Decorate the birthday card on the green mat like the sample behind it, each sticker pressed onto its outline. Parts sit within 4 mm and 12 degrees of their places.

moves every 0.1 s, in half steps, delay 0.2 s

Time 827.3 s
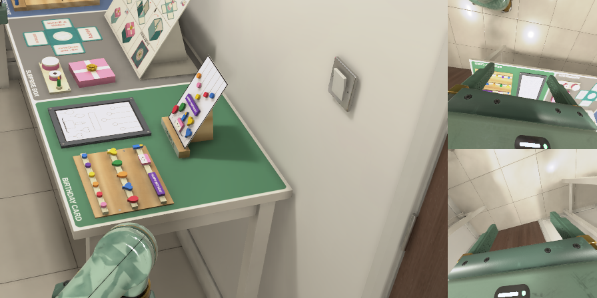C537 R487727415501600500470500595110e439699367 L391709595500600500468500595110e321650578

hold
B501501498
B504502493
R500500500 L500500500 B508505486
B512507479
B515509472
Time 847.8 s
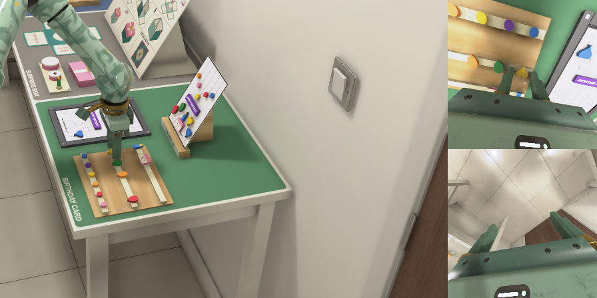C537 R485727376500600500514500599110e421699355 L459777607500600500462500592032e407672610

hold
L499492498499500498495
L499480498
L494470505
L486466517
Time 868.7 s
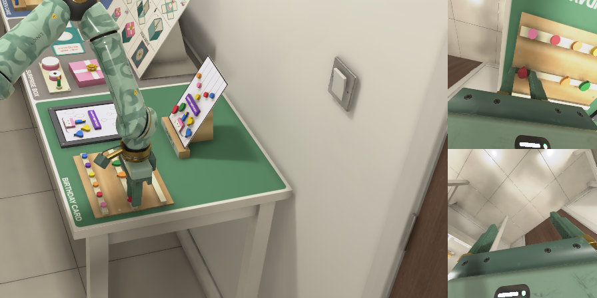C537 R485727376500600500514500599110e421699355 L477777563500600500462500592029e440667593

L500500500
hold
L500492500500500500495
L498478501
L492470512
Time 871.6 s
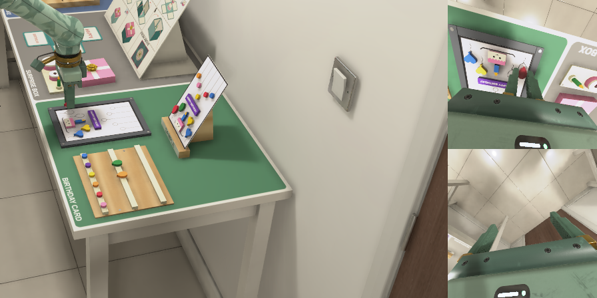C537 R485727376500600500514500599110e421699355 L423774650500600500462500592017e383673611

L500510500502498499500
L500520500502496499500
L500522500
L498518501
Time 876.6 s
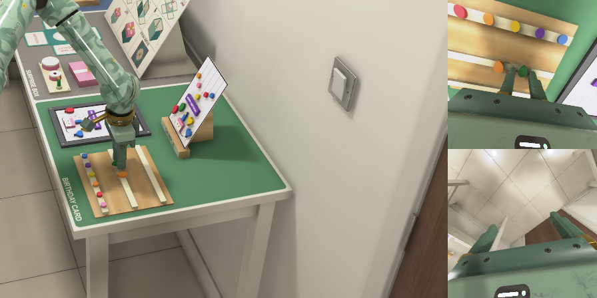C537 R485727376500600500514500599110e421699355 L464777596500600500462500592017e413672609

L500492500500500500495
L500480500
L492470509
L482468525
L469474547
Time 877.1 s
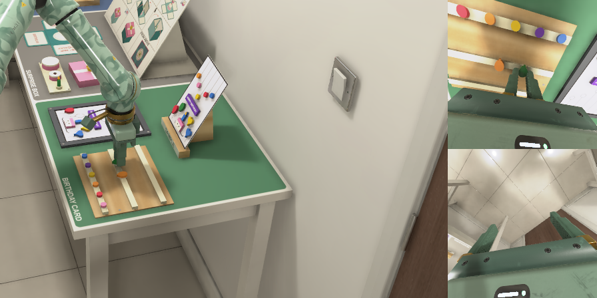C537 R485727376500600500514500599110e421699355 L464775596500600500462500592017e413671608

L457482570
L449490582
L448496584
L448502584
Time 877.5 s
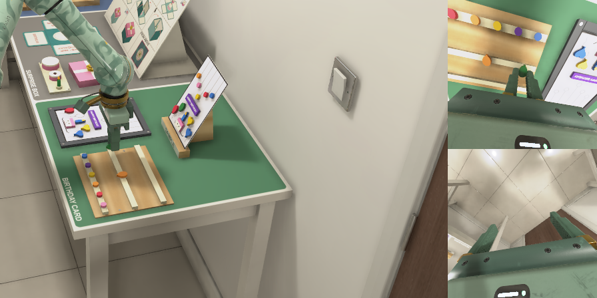C537 R485727376500600500514500599110e421699355 L458770606501600500462500593017e405666607

L449504585
L449506585
L446510585
L449512580
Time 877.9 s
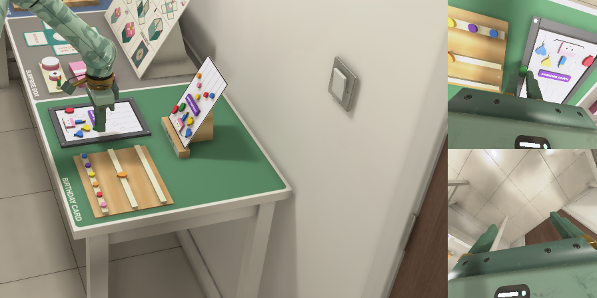C537 R485727376500600500514500599110e421699355 L447770624500600500462501592017e395666608

L456510572
L464508559
L471506546
L482504528
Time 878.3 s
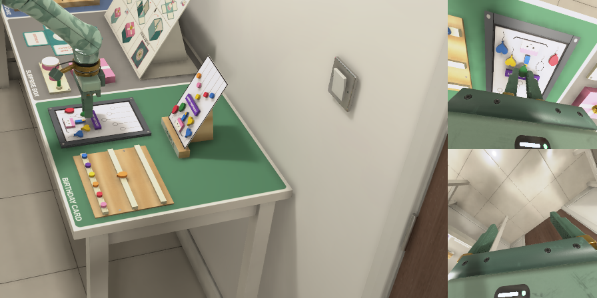C537 R485727376500600500514500599110e421699355 L436772640500600499462501593017e390671610

L492502512
hold
hold
L500508500
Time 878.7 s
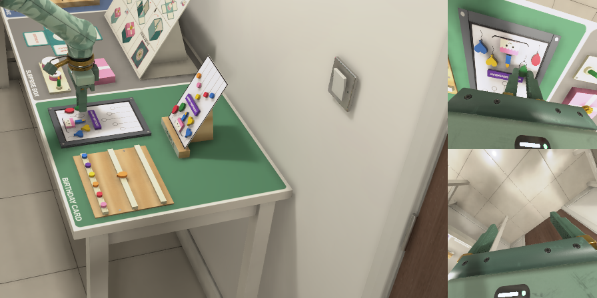C537 R485727376500600500514500599110e421699355 L432774647500600500462500593017e388673611

L500518500
L500522500
L500518500500502500500
L500514500
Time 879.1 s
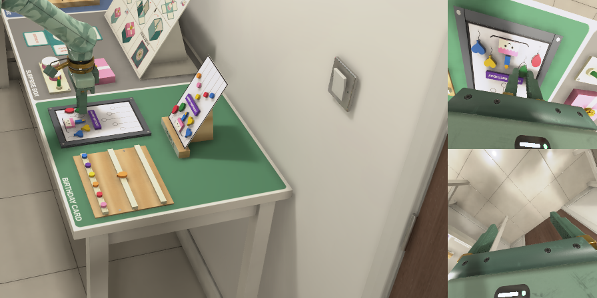C537 R485727376500600500514500599110e421699355 L432776647500600500462500593017e389674612

L500512500
L499510498
L500512500
hold
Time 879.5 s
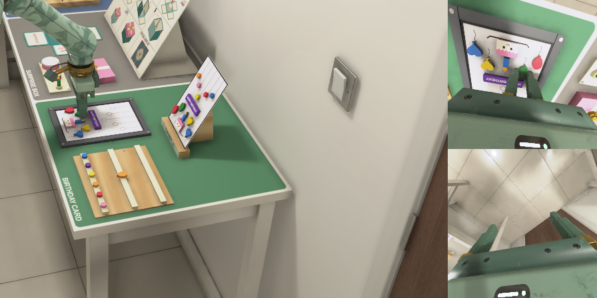C537 R485727376500600500514500599110e421699355 L432779647500600500463500593017e390676613

hold
hold
L499508498500500500510
L499508498500500500506
L500508500
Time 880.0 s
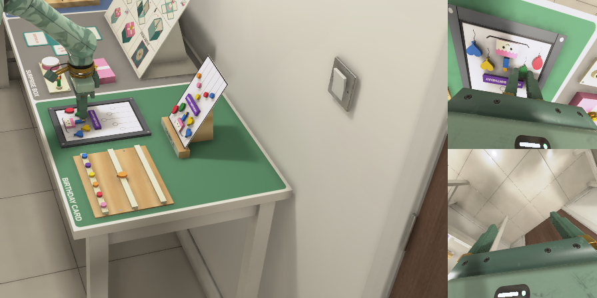C537 R485727376500600500514500599110e421699355 L432779647500600500463500593017e390676613

hold
L500496500
L500480500
L502464490
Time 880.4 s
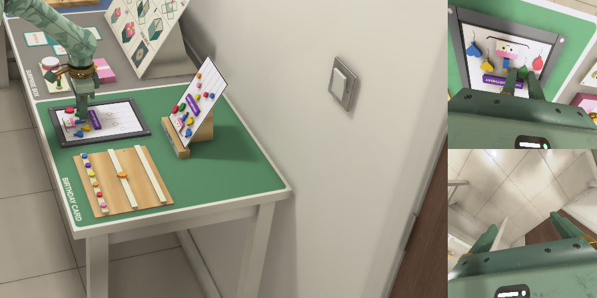C537 R485727376500600500514500599110e421699355 L432779647500600500463500593023e390676613

L507458468
L515464440
L525474416
L530480399
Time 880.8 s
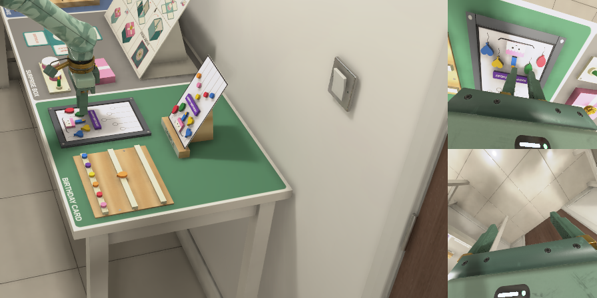C537 R485727376500600500514500599110e421699355 L433772642500600500463500593023e388672611

L529486395
L530492393
L530498393
L530500393497498500500
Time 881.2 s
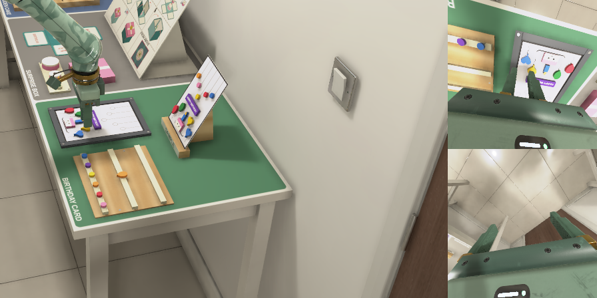C537 R485727376500600499514500599110e421699355 L440769621500600501463499593023e391662606

L530502393
L527504399
L525506408
L522508424
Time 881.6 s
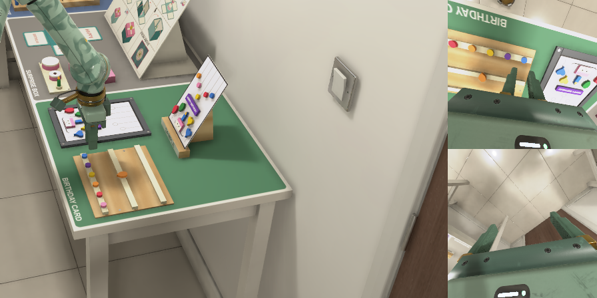C537 R485727376500600499514500599110e421699355 L447769599500600500462500592023e401657602

L518508443e536508496
L510506465
L503502485
hold
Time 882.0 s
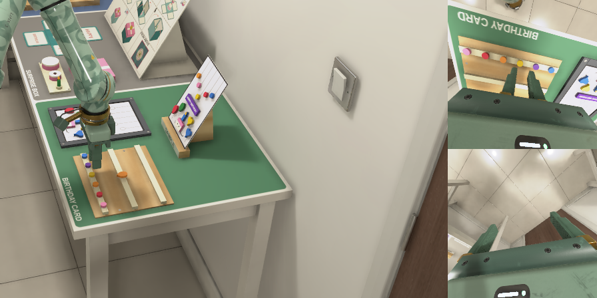C537 R485727376500600500514500599110e421699355 L451770584500600500462500592023e411657600

hold
L500500500
L497506500500500500503
L493518498
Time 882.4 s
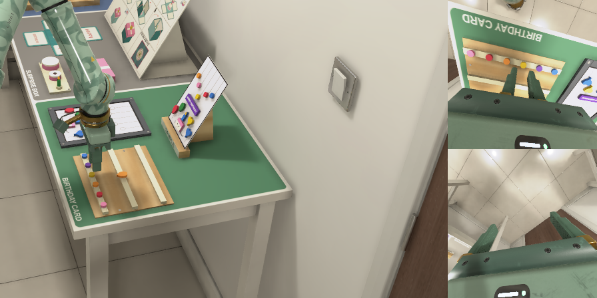C537 R485727376500600500514500599110e421699355 L451770583500600500462500592023e412657600

L489524496
L490524498
L493520498
L496514498
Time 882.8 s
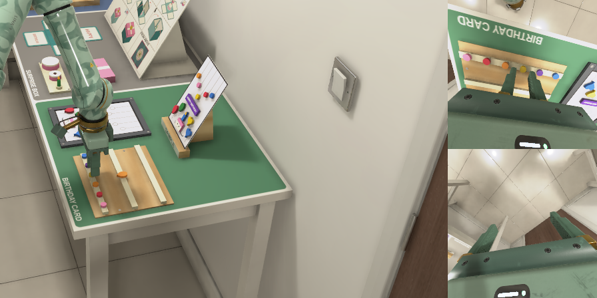C537 R485727376500600500514500599110e421699355 L450774583500600500462500592026e414659601

L499508498
L500502500
hold
hold
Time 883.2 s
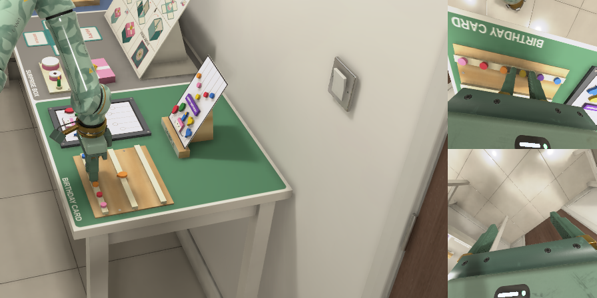C537 R485727376500600500514500599110e421699355 L449777582500600500462500592026e416661602

L500500500500500500483
hold
hold
hold
L499492498
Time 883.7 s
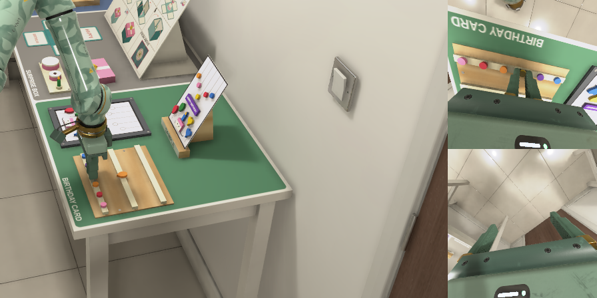C537 R485727376500600500514500599110e421699355 L449777582500600500462500592013e416661602

L499480498
L499470511
L497468534
L498474559
L497482584
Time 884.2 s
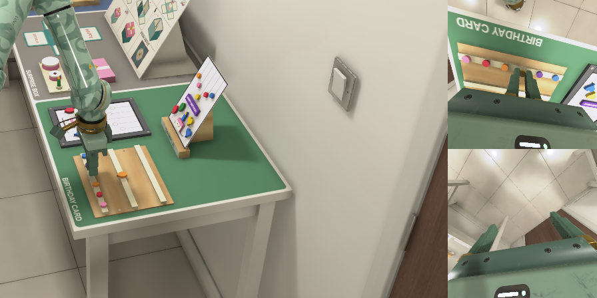C537 R485727376500600500514500599110e421699355 L450774583500600500462500592012e413658600

L498490596
L498496603
L498502603
L498504603
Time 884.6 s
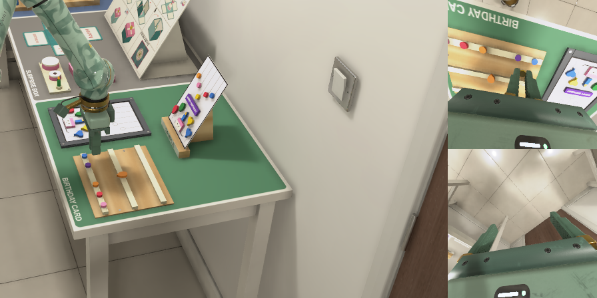C537 R485727376500600500514500599110e421699355 L449769599500600499462501592012e403658603

L497506602
L497510602
L496512598
L497512589
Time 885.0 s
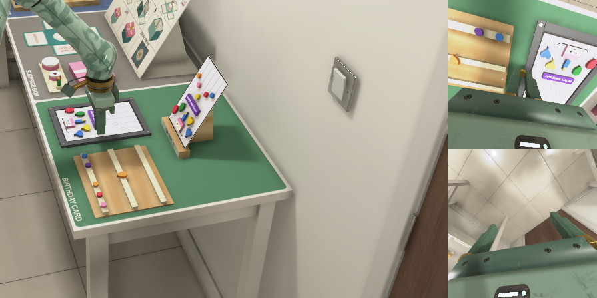C537 R485727376500600500514500599110e421699355 L448770621500600499462501592012e398665608

L498508572
L500506555
L498506535
hold
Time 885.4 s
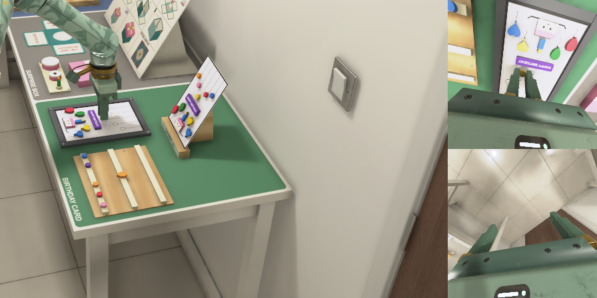C537 R485727376500600500514500599110e421699355 L447773639500600499462501592012e397674612

L498500504
L500498500
hold
L500504500
